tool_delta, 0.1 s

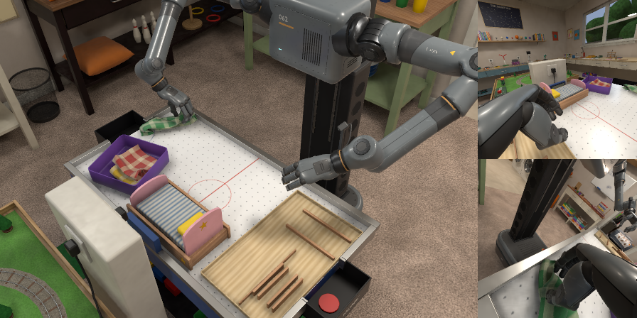R -263 1034 1339, 0 100 0, 92 0 -39, 33, tips 17 22 123, 26 72 125, 6 71 125, -15 72 121. L 117 894 864, -41 81 42, 87 20 46, 25, tips 17 -26 123, 25 -67 124, 6 -67 124, -14 -67 121. Base. Camera 1070, -3 69 72, 100 4 0

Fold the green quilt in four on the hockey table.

R500500500500500500493t500504500i500495500m500495500r500495500 L500500500500500500501t500500500i500500500m500500500r500500500 B500500500
